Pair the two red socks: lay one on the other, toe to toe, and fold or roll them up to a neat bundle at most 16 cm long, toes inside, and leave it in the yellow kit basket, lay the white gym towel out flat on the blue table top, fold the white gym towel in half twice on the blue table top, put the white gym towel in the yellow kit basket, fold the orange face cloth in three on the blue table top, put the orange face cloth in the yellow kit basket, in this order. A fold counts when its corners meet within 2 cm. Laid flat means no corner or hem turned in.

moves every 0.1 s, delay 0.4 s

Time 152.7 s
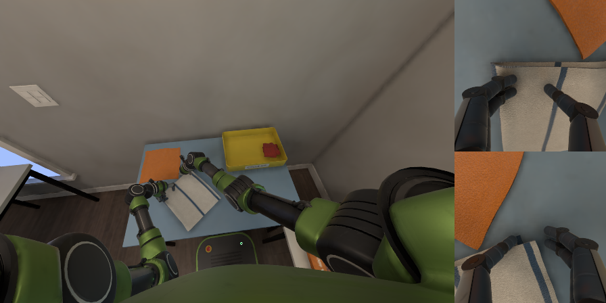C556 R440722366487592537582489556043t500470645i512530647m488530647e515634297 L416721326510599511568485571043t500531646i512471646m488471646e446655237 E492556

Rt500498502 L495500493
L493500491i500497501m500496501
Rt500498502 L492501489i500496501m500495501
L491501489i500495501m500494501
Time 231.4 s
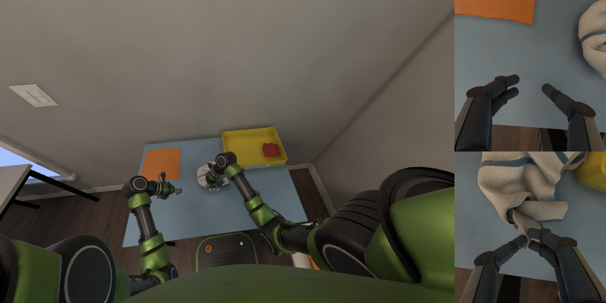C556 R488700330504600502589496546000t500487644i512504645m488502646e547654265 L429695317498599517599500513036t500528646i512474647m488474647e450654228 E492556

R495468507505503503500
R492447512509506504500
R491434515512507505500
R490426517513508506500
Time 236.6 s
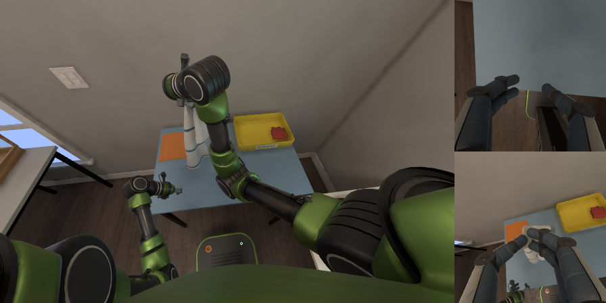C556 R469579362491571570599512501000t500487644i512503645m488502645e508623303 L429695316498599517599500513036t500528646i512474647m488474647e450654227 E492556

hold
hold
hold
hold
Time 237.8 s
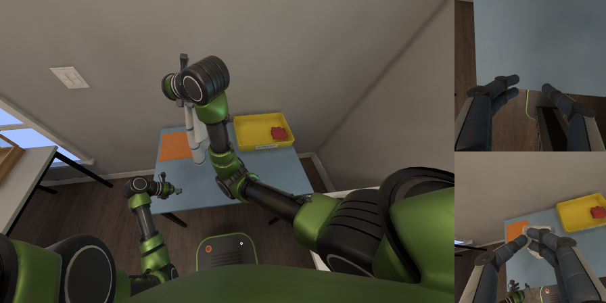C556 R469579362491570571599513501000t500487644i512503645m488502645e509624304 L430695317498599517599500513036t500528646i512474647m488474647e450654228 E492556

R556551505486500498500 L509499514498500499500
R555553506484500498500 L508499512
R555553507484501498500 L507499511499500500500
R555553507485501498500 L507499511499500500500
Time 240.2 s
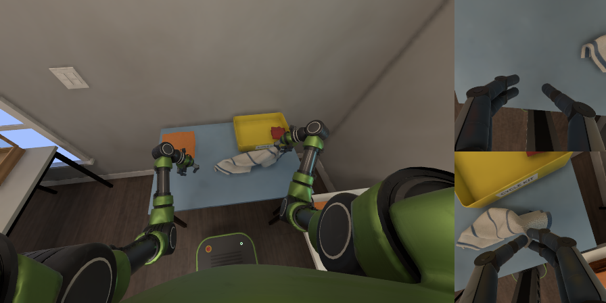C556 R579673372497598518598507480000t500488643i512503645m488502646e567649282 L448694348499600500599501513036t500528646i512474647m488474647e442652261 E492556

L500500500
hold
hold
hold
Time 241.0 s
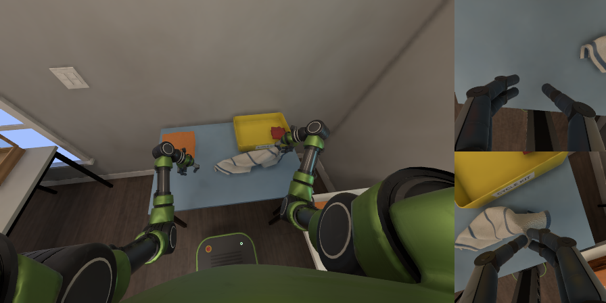C556 R580673372498598517597506478000t500488643i512503645m488502646e568649283 L449695349500600500599500513036t500528646i512474647m488474647e442652261 E492556

L544520524500498501500t500503500
L556526530500497501500
L564529535500496501500
L566531536500496501500
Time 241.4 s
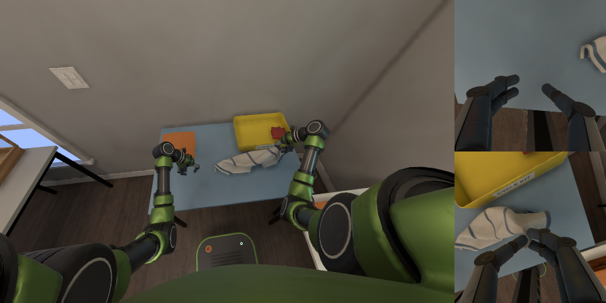C556 R580673372498598517597506479000t500488643i512503645m488502646e568649283 L451695350500600500599500513039t500529646i512473647m488473647e443651263 E492556

L559530531501497501500
L548528525501497501500
L531527516501498500500
L517527509
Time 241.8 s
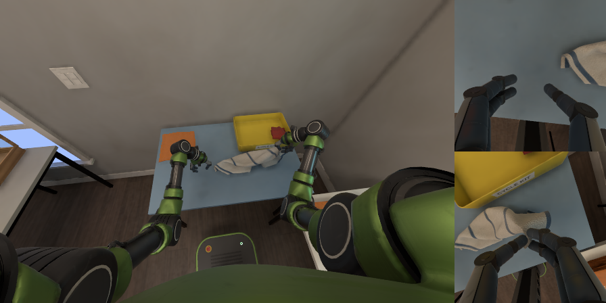C556 R580673372498598517597506478000t500488643i512503645m488502646e568649283 L466703359498600499599502516043t500531646i512470647m488470647e446649270 E492556

L507528503
L502527500
L500519499
hold
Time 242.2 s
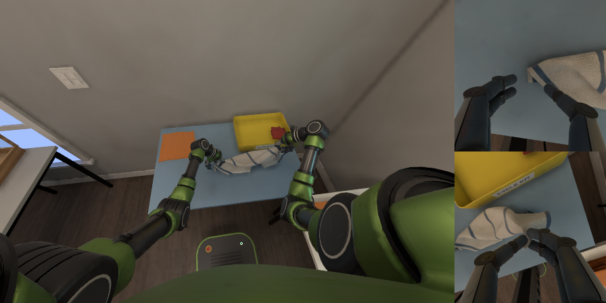C556 R580674372498598517597506479000t500488643i512503645m488502646e567649283 L484714368496600498598504520043t500531646i512470647m488470647e453644281 E492556

hold
Lt500503501
hold
Lt500504501
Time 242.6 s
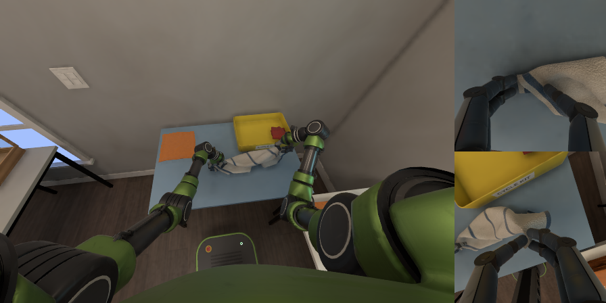C556 R580673372498598517597506479000t500488643i512503645m488502646e567649283 L487722370498600499598502520042t500529645i512470647m488470647e454641285 E492556

hold
Lt500505501
Lt500502501i500503499m500502500
Lt500497501i500506499m500505500
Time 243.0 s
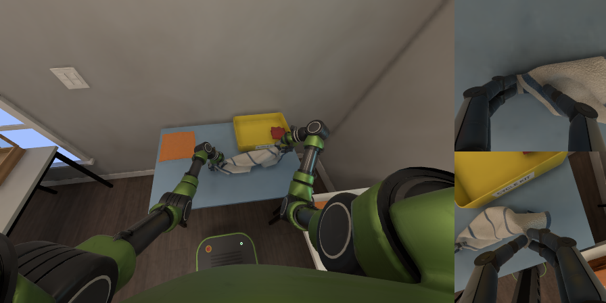C556 R580673372498598517597506479000t500488643i512503645m488502646e567649284 L487722370498600500598502520041t500529645i512470647m488470647e454641285 E492556

L500503499
L501503499t500497501i500505500m500505500
L501503499t500496501i500505500m500505500
L501503499t500496501m500505500
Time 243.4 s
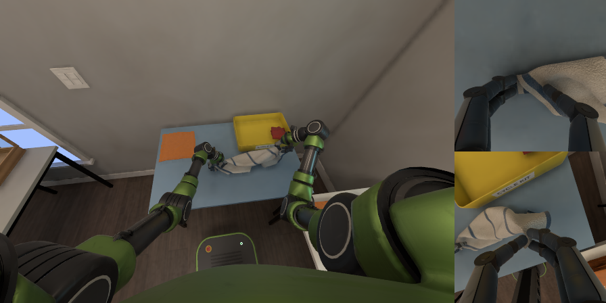C556 R580673372498598517597506479000t500488643i512503645m488502646e567649284 L487722370499600500598501520039t500529645i512473647m488472647e454642285 E492556

Lt500496501i500505500m500505500
L500504499t500496500i500505500m500505500
L501504499t500495500m500505500
L501504499t500501500i500505500m500505500
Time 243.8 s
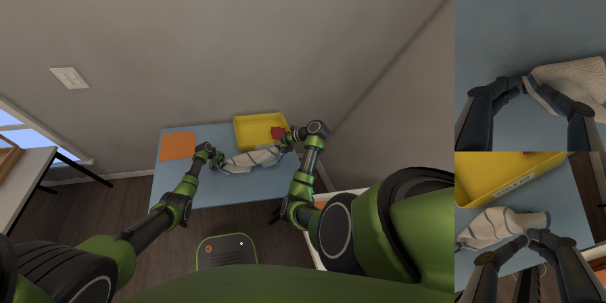C556 R580673372498598517597506479000t500488643i512503645m488502646e567649283 L488722370498600500598502520029t500524645i512478646m488478647e455641286 E492556

L501504499i500505500m500505500
L501503499t500503501i500505500m500505500
Li500505500m500505500
L502502499i500505500m500505500
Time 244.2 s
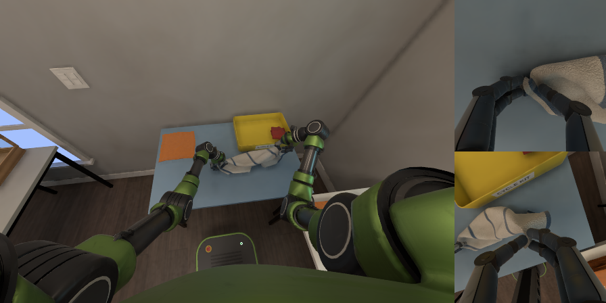C556 R580673372498598517597506479000t500488643i512503645m488502646e567649283 L489722370498600500598502520020t500520645i512483646m488483647e455641286 E492556

L502501500i500505500m500505500
L502501500i500505500m500506500
L501501499i500506500m500506500
Li500506500m500506500
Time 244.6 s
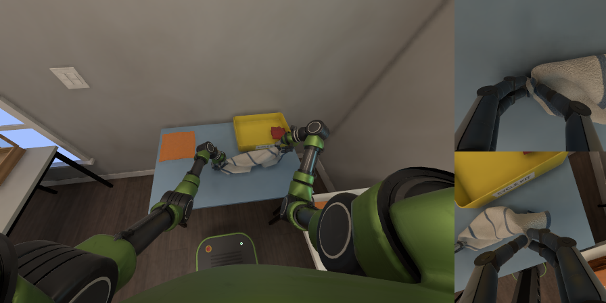C556 R580673372498598517597506479000t500488643i512503645m488502646e567649283 L489722370498600499598502520015t500519644i512488647m488488647e456641286 E492556

Li500506499m500506499
L500501498i500507499m500507499
Lt500498500i500504498m500504498
Lt500492498i500507496m500507496
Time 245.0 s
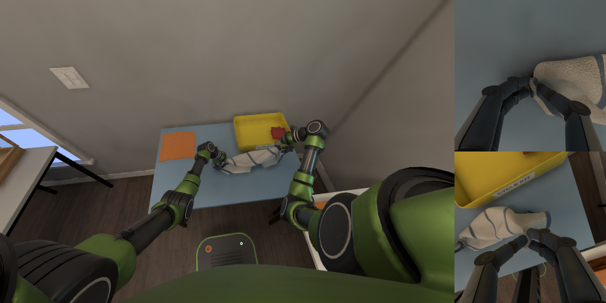C556 R580673372498598517597506479000t500488643i512503645m488502646e567649283 L490722370497600499598503520009t500519644i512492647m488493647e456640286 E492556

Lt500487496i500511494m500510494
hold
hold
hold
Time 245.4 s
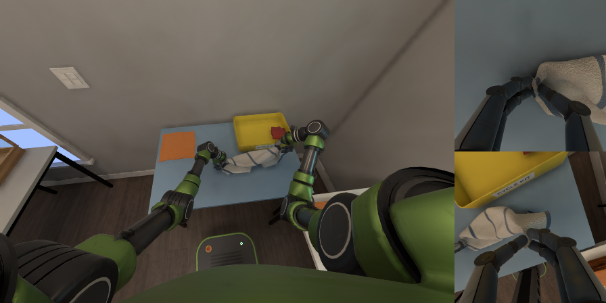C556 R580673372498598517597506479000t500488643i512503645m488502646e568649283 L490722370497600500598503520005t500519644i512496647m488496647e456641286 E492556

R495497495502499500500 L493489493501500500500
R490495491504497500500 L486475488503501500500
R485493486506496500500 L478460481505501501500m500509496
R482491482507496499500 L474450477506501501500
R480490481508495499500 L471446474506501501500
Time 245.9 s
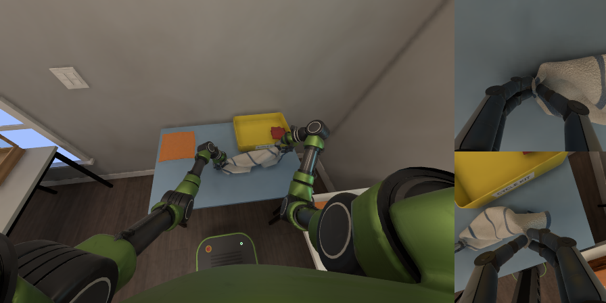C556 R580673372498598517597506479000t500488643i512503645m488502646e567649283 L490722370497600499598503520003t500517644i512496646m488497646e456641286 E492556

R479490480508495499500 L469445473506501501500
R477491479508494500500 L466446471506501501500
R475490477507494499500 L463448468507501501500
R471489475506493499500 L459450464509502502500
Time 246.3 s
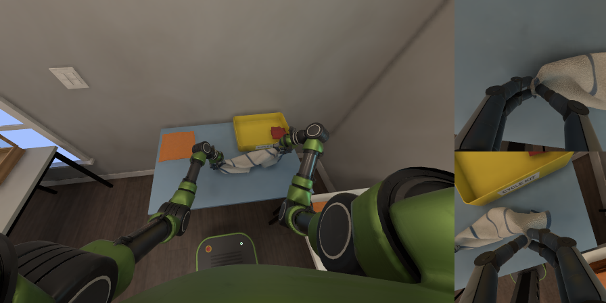C556 R575671367498597524598507483000t500488643i512503645m488502646e564651275 L483709364497600505598502519002t500516644i512497646m488498646e451648271 E492556

R468488472505492498500 L454452460510502502500
R466488469504491498500 L450455457511502502500
R465488468504491498500 L448457455511502502500
R465488468504491498500 L448459455511502502500
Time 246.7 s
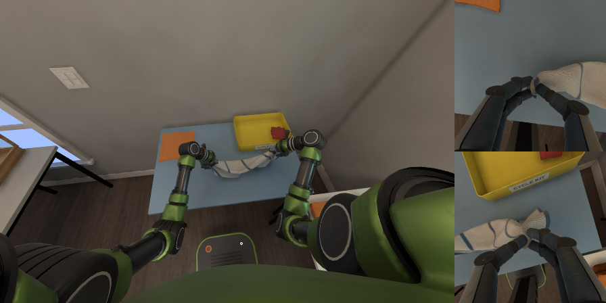C556 R568668361497594533599507491000t500488643i512503645m488502646e560654266 L472691355497599514598501518002t500517644i512497646m488499646e447653258 E492556

R465489469504491497500 L448460455511502502500
R465492472503491497500 L449464459510502502500
R467497478501491497500 L452471465508502502500
R475512495494494498500 L464494486499501501500
